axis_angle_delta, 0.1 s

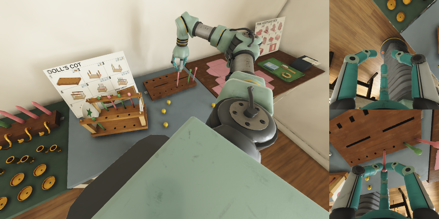R 443 -565 184, 0 0 -100, -94 -33 0, 8, tips 0 -11 145, 10 5 145, -11 6 145. L 339 367 321, 0 0 -100, 81 -58 0, 38, tips 0 27 146, 24 -14 147, -23 -14 147. Base. Head -46 54. Camera 75 -53 608, 40 -42 -81, -72 -70 0

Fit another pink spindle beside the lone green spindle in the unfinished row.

right position: 0.2 1.1 4.9; rotation: -0.43 0.88 -0.18 0.1; gripper: 1.6; thumb: 0.0 2.2 -1.4; index: -2.7 -1.5 -2.2; middle: 2.7 -1.6 -2.1
left position: 0.0 0.0 0.0; gripper: 3.9; thumb: 0.0 0.0 0.0; index: 0.0 0.0 0.0; middle: 0.0 0.0 0.0
base: 0.0 0.0 0.0
